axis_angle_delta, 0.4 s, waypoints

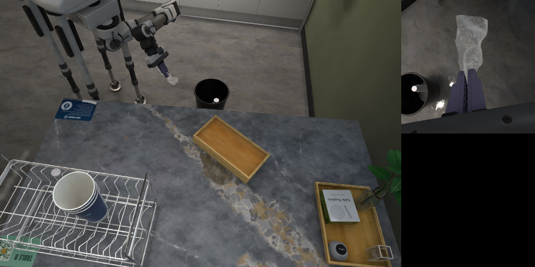R 626 4 763, 56 3 -83, 4 -100 0, 2. Base. Camera 1309 -679 1704, -30 45 -84, 80 60 4

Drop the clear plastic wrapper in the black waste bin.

position: 1.0 13.6 -7.3; rotation: 0.01 0.07 1.00 16.4; gripper: 0.5
base: 0.0 0.0 0.0
